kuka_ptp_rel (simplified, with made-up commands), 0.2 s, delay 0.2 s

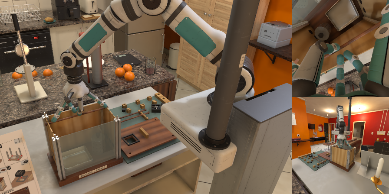R joints -41 46 89 0 45 42, 516 394 260, 1 0 -100, 100 -2 1, 16, tips 0 -16 146, 111 -36 131, 9 13 147, -10 13 146, -112 -36 130. Torso joints 985. Base. Camera -428 679 935, 70 -47 -53, -53 -84 5

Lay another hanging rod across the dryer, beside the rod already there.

PTP_REL {A1 2.70, A2 -0.63, A3 -1.03, A4 0.04, A5 1.67, A6 -2.73}
GRIP(18.0)
